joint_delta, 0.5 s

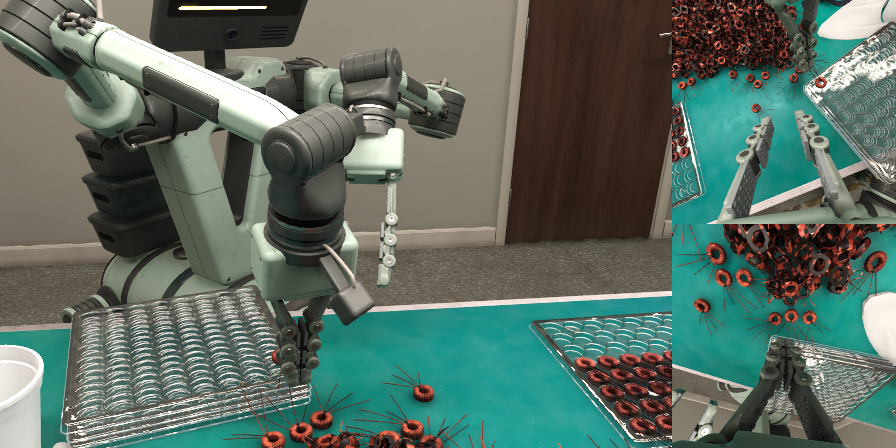R joints -55 142 32 64 -41 86 37, 600 -371 67, -20 13 -97, -53 -85 0, 0. L joints 87 -2 -71 78 -109 78 21, 582 -238 121, 29 -44 -85, -84 -55 0, 34. Torso joints 238. Camera 954 -748 408, -59 73 -35, 78 63 0

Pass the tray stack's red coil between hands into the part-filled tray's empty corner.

R513521488476551495645500
